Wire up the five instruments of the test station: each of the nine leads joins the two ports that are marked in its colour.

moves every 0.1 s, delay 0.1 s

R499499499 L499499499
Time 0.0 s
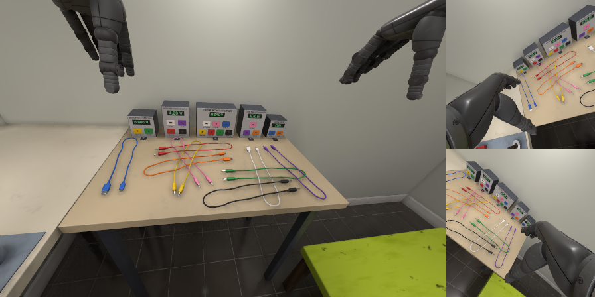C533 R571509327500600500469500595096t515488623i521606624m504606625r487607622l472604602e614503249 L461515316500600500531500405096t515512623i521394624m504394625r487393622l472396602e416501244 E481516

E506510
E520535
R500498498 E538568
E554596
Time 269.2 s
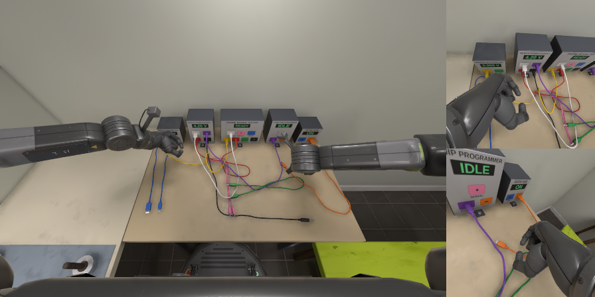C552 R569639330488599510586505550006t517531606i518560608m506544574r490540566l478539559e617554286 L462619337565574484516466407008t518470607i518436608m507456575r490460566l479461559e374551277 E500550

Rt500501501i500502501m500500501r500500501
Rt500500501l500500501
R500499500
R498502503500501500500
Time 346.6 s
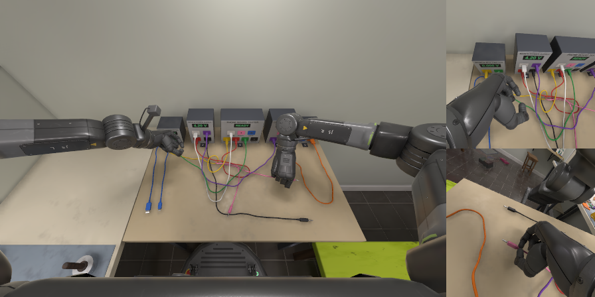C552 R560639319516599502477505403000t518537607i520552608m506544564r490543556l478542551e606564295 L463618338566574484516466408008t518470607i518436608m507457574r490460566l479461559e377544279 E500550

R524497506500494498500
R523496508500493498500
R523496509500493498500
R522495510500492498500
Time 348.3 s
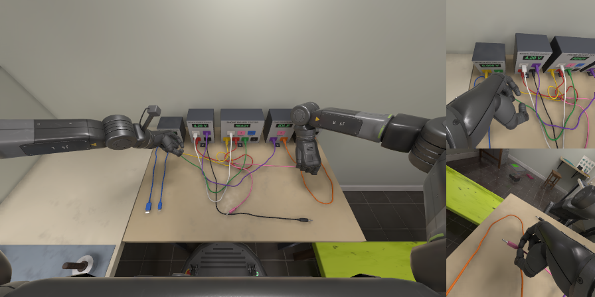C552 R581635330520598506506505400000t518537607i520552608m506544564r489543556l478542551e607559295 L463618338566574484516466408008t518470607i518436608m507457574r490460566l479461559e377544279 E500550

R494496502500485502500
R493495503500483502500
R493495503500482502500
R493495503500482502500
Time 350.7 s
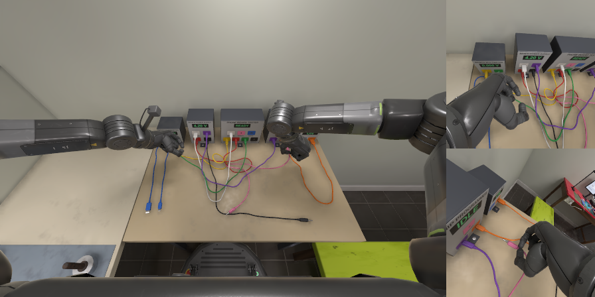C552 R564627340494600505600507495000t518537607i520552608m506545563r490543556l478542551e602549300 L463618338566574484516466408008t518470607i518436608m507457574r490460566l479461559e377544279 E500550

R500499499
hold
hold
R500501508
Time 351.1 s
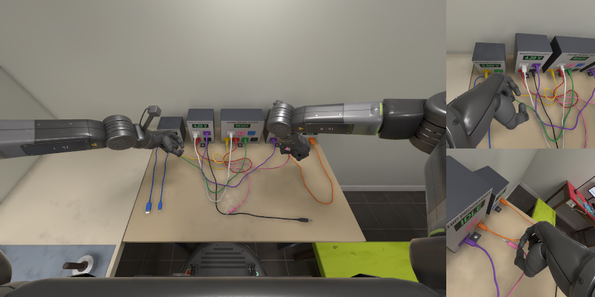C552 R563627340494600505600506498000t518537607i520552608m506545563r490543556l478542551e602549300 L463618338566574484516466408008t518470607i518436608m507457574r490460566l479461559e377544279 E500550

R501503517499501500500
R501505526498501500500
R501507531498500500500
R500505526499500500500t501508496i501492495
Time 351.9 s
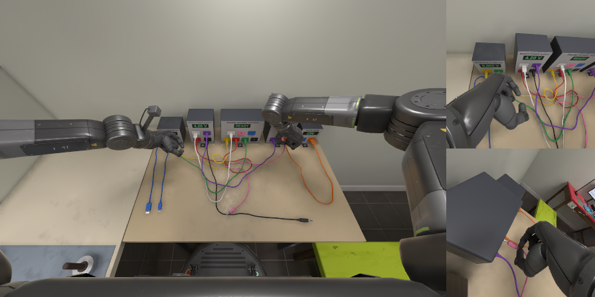C552 R563630354494600502600506496000t518537607i520552608m506545563r490543556l478542551e594552304 L463618338566574484516466408008t518470607i518436608m507457574r490460566l479461559e377544279 E500550

hold
hold
R500499501500499500500
R500499503500498501500
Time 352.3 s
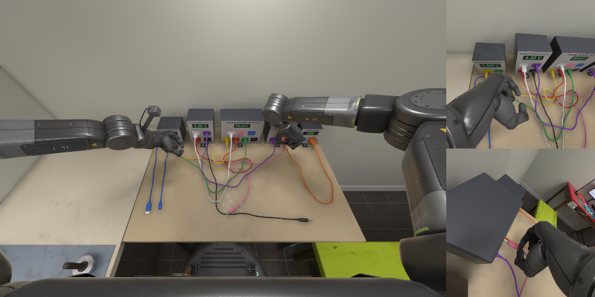C552 R564630355494600502600506496000t517537607i519552608m506545563r490543556l478542551e594552305 L463618338566574484516466408008t518470607i518436608m507457574r490460566l479461559e377544279 E500550

R500499503500498501500
R501498503500498500500
R501499503
R500499503
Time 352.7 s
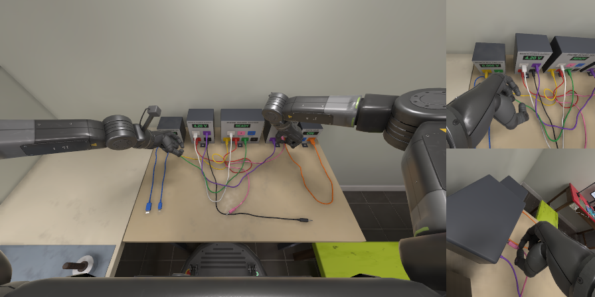C552 R564630356493600502600507499000t517537607i519552608m506545563r490543556l478542551e593551305 L463618338566574484516466408008t518470607i518436608m507457574r490460566l479461559e377544279 E500550

R500499503
R500498503
R500498503
R500498503
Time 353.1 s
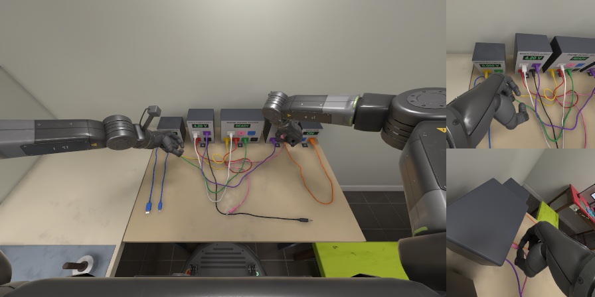C552 R564630358493600502600507500000t517537607i519552608m506545563r490543556l478542551e593552305 L463618338566574484516466408008t518470607i518436608m507457574r490460566l479461559e377544279 E500550

Rt502509495i502491494
Rt502510495i502490494
R501499501t502512494i502489493
Rt502513493i503488492
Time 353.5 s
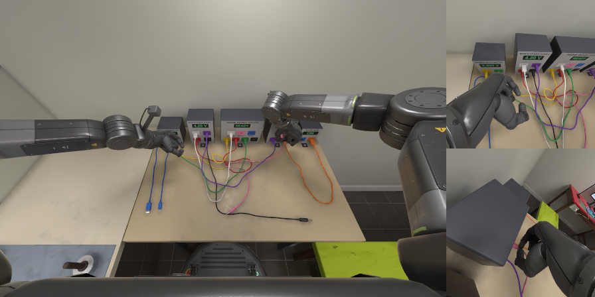C552 R563630358493600502600507500000t517537607i519552609m506545563r490543556l478542551e592552306 L463618338566574484516466408008t518470607i518436608m507457574r490460566l479461559e377544279 E500550

Rt503515491i503486490
R501498504501500500500
R501497506502500500500t503515491
R501497508503500500500
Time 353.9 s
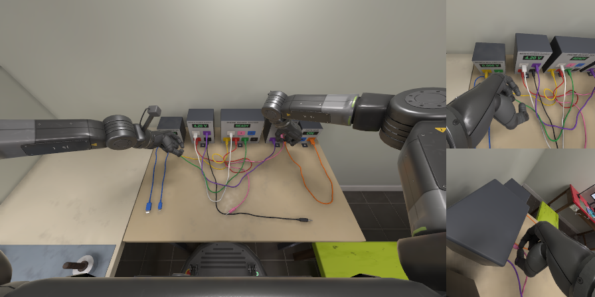C552 R563630359493600502600507500000t517538607i519552609m506545563r490543556l478542551e592552306 L463618338566574484516466408008t518470607i518436608m507457574r490460566l479461559e377544279 E500550

R501498508503501500500
R501497509503501501500
R501497511503500501500
R501497512504500500500
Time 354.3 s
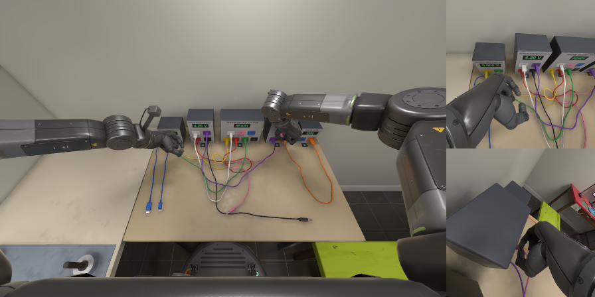C552 R563630361493600505600507500000t515538607i519552609m506545563r490543556l478542551e592552307 L463618338566574484516466407008t518470607i518436608m507457574r490460566l479461559e377544280 E500550

R501497513
R501499510
R501498509502500500500
R501498505
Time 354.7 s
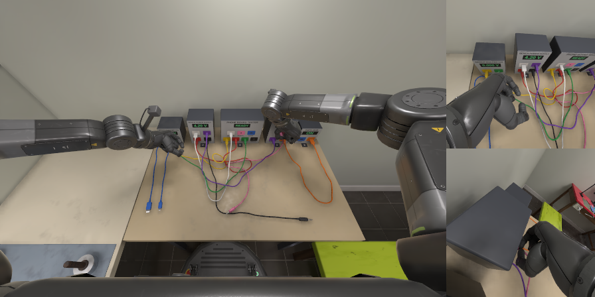C552 R564630363493600507600507500000t515538607i519552609m506545563r490543556l478542551e592552307 L463618338566574484516466407008t518470607i518436608m507457574r490460566l479461559e377544280 E500550

R501498501
R501499500
hold
hold
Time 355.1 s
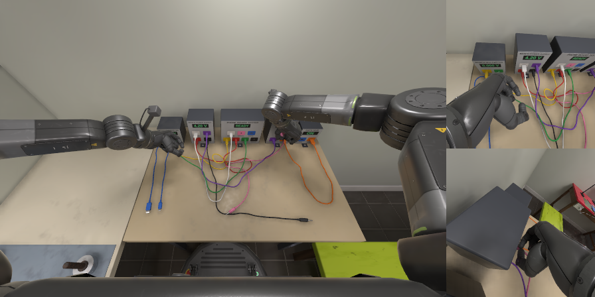C552 R564630361493599509600507500000t515538607i519552609m506545563r490543556l478542551e592552305 L463618338566574484516466408008t518470607i518436608m507457574r490460566l479461559e377544279 E500550

hold
R501499499t504514492i503487491m500499501r500500501l500500501
R501499497t503506496i501496495m500498504r500499504
Rt502498498i499506498m500500506r500498509l501498505
R501498497t502495499i499509499m500499506r500499506l501498507
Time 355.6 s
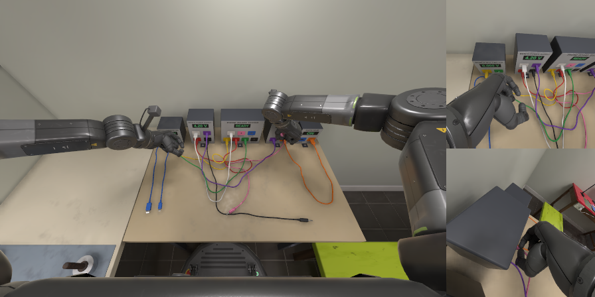C552 R564630361493599509600507500000t516538607i519552609m506544564r490542557l477542551e593552305 L463619338566574484516466408008t518470607i518436608m507457574r490460566l479461559e377544279 E500550

R501493496t502494501i499510501m500500504
R501487493t500496501i499505501r500500502l501499504
R499479488500497501500i500501500m500500502l501500502
R497475483500493501500m500500502
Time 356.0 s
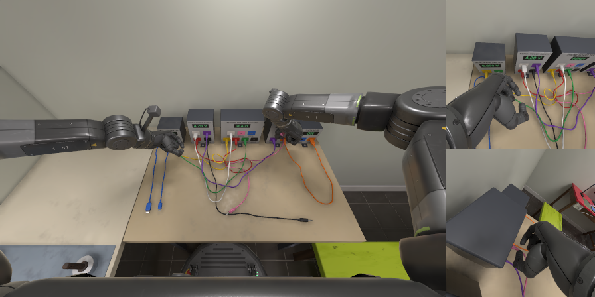C552 R564627359493599509600507500006t518532606i518562608m506544570r490541564l479539559e596549304 L463618338566574484516466408008t518470607i518436608m507457574r490460566l479461559e377544279 E500550

R492482481500488500500m500500502r500499501
R489491481500483500500t500501500m500500502
R487496481500481500500m500500502
R486497481501481501500m500500502
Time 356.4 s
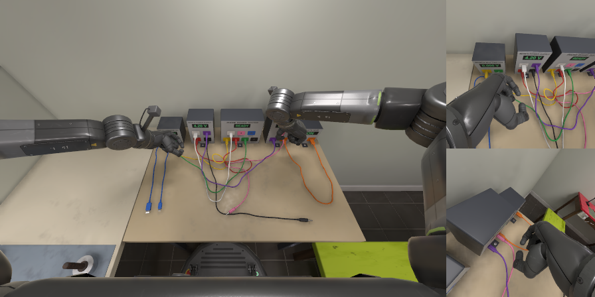C552 R561621352491599508598507516005t517532606i518562608m506543572r490540566l479539559e600545301 L463618338566574484516466408008t518470607i518436608m507457574r490460566l479461559e377544279 E500550

R485497481500481501500
R486497481500480501500
R486497482500480501500e507494494
R486497481500481501500e507495494
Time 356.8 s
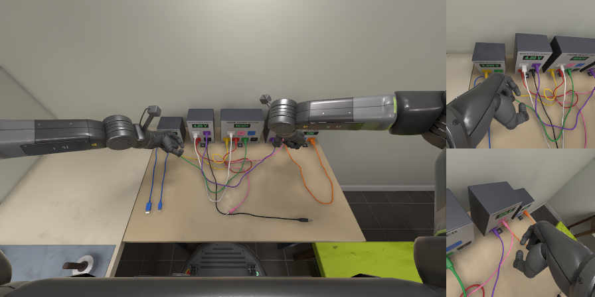C552 R554619344488599505588508547004t517533606i518562608m507543574r490540566l479539559e604543298 L463618338566574484516466408008t518470607i518436608m507457574r490460566l479461559e377544279 E500550

R486497481500481501500e505496495
R486499481500481501500
R486500481500481501500
R486500481500481501500
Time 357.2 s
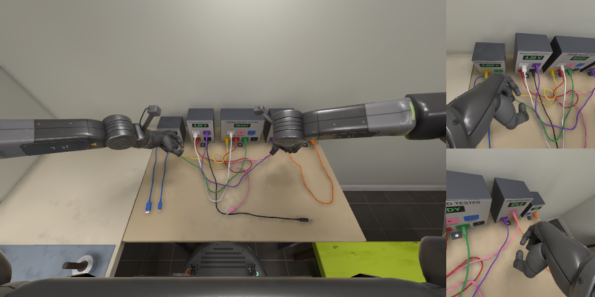C552 R547619336486599501572509569004t517533606i518562608m507543574r490540566l479539559e607541295 L463618338566574484516466408008t518470607i518436608m507457574r490460566l479461559e377544279 E500550

R486502481500481501500
R486503481500480501500
R486503482500481501500
R486504482500481501500
